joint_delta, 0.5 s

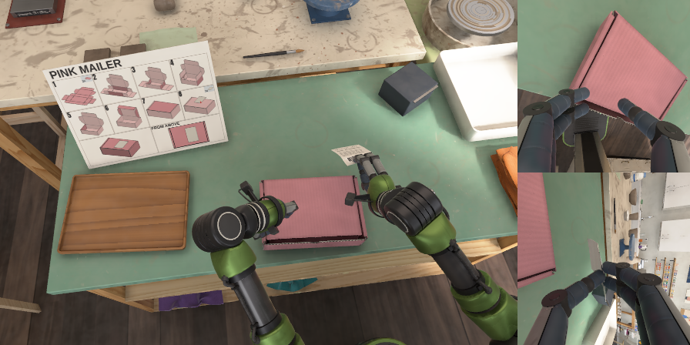R joints -21 10 111 -15 -98 29, 645 -113 1041, 89 -21 -40, 39 -9 92, 0, tips 0 -7 144, 12 6 146, -12 5 147. L joints 4 23 92 59 -101 106, 615 128 1001, 11 -29 -95, 3 -96 29, 37, tips 0 28 145, 12 -27 147, -12 -27 146. Torso joints 673. Base. Camera 372 261 1828, 41 -16 -90, -42 -91 -3

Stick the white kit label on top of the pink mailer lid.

R314577375420455745500t500509496i500490495m500490496 L519572328641531444483t500491500i500509500m500509500 B500500500
